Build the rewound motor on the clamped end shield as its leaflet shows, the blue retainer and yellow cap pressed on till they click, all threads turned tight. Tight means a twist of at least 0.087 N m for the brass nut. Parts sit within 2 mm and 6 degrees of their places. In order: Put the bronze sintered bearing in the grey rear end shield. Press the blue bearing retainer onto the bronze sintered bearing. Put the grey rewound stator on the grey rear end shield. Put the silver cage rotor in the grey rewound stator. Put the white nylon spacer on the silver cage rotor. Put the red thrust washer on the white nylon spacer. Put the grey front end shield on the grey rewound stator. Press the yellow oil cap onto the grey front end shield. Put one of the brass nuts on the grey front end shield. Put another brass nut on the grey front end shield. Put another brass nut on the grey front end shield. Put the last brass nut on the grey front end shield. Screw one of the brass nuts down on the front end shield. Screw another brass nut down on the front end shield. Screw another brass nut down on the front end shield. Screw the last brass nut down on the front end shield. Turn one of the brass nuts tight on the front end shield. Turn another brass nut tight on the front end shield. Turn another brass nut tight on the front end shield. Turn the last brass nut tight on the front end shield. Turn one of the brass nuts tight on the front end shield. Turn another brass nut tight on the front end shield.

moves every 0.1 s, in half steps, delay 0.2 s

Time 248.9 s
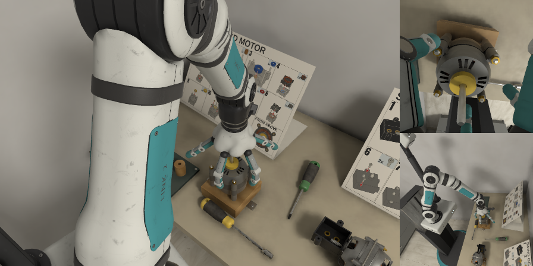C547 R511674383500600500506500400118t500434647i613463629m540555647r460555647l388464630e487534321

R513498481t500500499
R520498499t500502500
R523498502
R526498500
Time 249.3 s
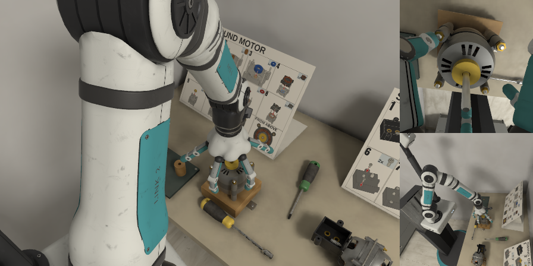C547 R509674380500600500507500400119t500433646i613463629m540555647r460555647l388464630e485533319

R527498511t500502501
R526500525t500503500
R506500521
R473500502t500504500
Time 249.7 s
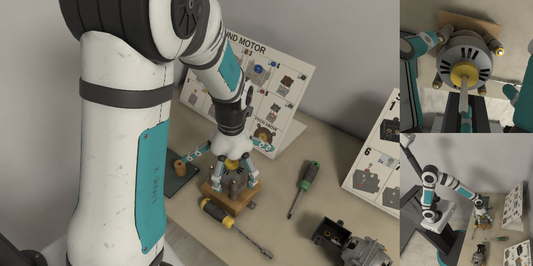C547 R511674382500600501510501401121t500430647i613463629m540555647r460555647l388464630e486533320

R469496497
Rt500501500
Rt500498500
hold
